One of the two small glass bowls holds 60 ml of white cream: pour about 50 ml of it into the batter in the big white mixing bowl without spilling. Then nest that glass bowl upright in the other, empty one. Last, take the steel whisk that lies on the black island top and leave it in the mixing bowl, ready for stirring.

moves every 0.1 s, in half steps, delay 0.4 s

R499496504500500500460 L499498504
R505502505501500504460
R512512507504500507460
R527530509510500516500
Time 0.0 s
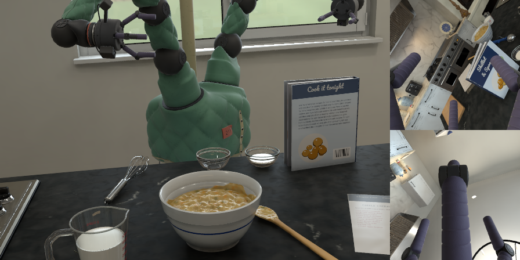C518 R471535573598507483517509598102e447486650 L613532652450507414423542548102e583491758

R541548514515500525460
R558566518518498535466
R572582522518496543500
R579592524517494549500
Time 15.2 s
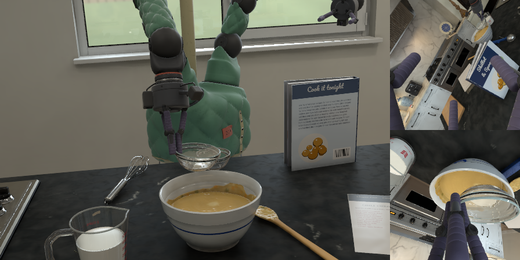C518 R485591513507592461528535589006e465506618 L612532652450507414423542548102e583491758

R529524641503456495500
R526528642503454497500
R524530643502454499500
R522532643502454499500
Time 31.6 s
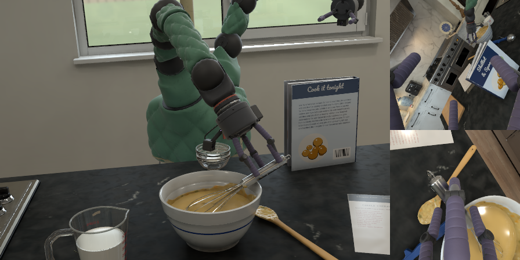C518 R533601500547578458501452412054e479524605 L613532652450507414423542548102e583491758

R462428560499504504500
R458432584501506510500
R462446599502506514500
R465454602500508516500
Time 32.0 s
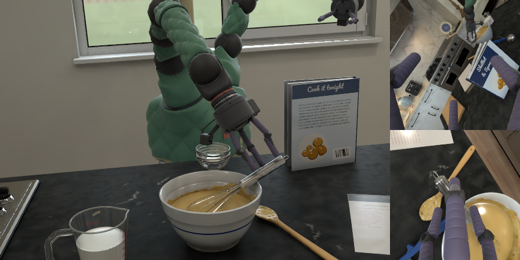C518 R531595503547578458501451413054e477518608 L613532652450507414423542548102e583491758

R472466588500506515500
R479476568501506510500
R488486540
R495492522
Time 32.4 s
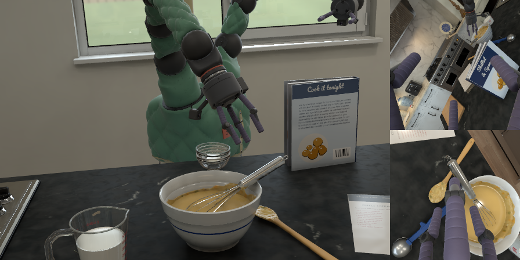C518 R524586516541580456501451413054e472506617 L613532652450507414423542548102e583491758

R498496509501500502500
hold
R499496502
hold
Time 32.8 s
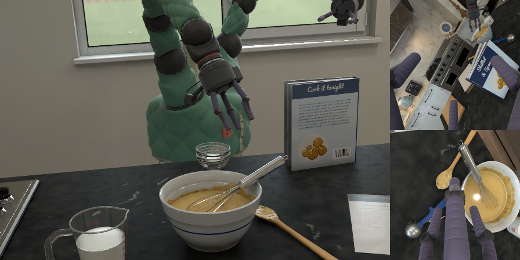C518 R521582526535582454500451413054e468496628 L613532652450507414423542548102e583491758

hold
hold
hold
hold
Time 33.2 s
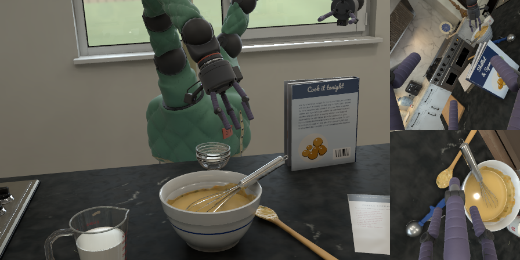C518 R521582526535582454501451413054e468496628 L613532652450507414423542548102e583491758

hold
hold
hold
hold
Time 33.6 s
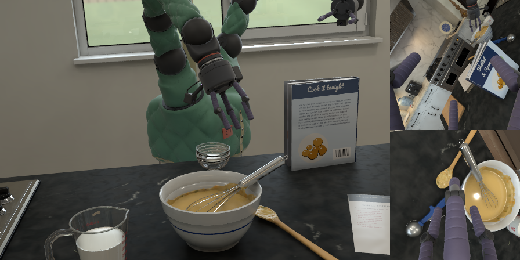C518 R521582526535582454501451413054e468496628 L613532652450507414423542548102e583491758

hold
hold
hold
hold
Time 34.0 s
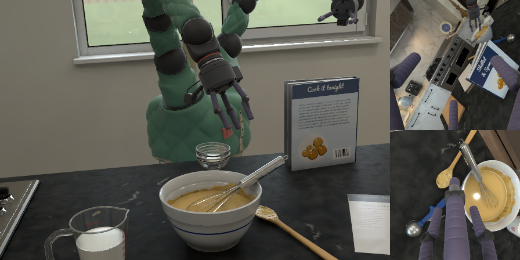C518 R521582526535582454501451413054e468496628 L613532652450507414423542548102e583491758

hold
hold
hold
hold
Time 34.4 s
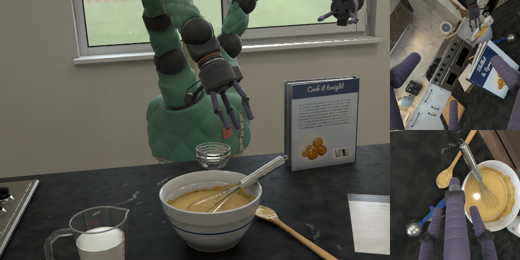C518 R521582526535582454501451413054e468496628 L613532652450507414423542548102e583491758

done
